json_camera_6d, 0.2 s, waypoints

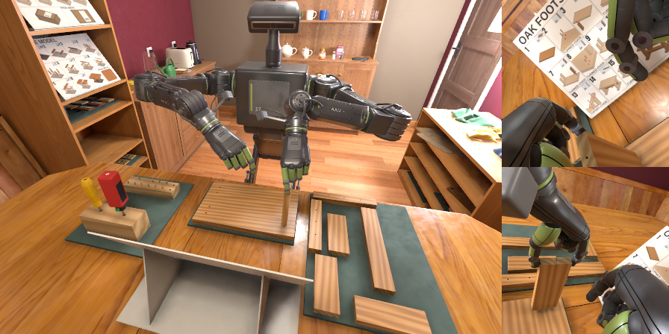R -22 -4 713, 31 71 63, 63 34 -70, 46, tips 13 5 122, 15 89 123, 6 44 74, -10 40 66, -21 39 59. L 111 44 700, 9 83 55, 22 -56 80, 39, tips 14 -11 125, 15 -83 126, 6 -45 63, -10 -43 56, -22 -42 51. Base. Camera 1397, 0 -83 -56
{"right": {"position": [-0.022, -0.004, 0.713], "rotation": [0.712, -0.615, 0.339, 0.627, 0.341, -0.700], "gripper": 0.046, "thumb": [0.013, 0.005, 0.122], "index": [0.015, 0.089, 0.123], "middle": [0.006, 0.044, 0.074], "ring": [-0.010, 0.040, 0.066], "little": [-0.021, 0.039, 0.059]}, "left": {"position": [0.111, 0.044, 0.700], "rotation": [-0.971, -0.046, 0.235, 0.221, -0.556, 0.801], "gripper": 0.039, "thumb": [0.014, -0.011, 0.125], "index": [0.015, -0.083, 0.126], "middle": [0.006, -0.045, 0.063], "ring": [-0.010, -0.043, 0.056], "little": [-0.022, -0.042, 0.051]}, "base": [0.000, 0.000, 0.000]}

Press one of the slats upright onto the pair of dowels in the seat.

{"right": {"position": [-0.004, -0.001, 0.710], "rotation": [0.696, -0.645, 0.317, 0.631, 0.339, -0.698], "gripper": 0.046, "thumb": [0.013, 0.006, 0.122], "index": [0.014, 0.089, 0.123], "middle": [0.006, 0.043, 0.074], "ring": [-0.010, 0.040, 0.066], "little": [-0.021, 0.039, 0.060]}, "left": {"position": [0.113, 0.024, 0.691], "rotation": [-0.954, -0.113, 0.278, 0.294, -0.545, 0.785], "gripper": 0.046, "thumb": [0.014, -0.005, 0.125], "index": [0.015, -0.089, 0.126], "middle": [0.006, -0.045, 0.066], "ring": [-0.010, -0.042, 0.058], "little": [-0.022, -0.041, 0.053]}, "base": [0.000, 0.000, 0.000]}
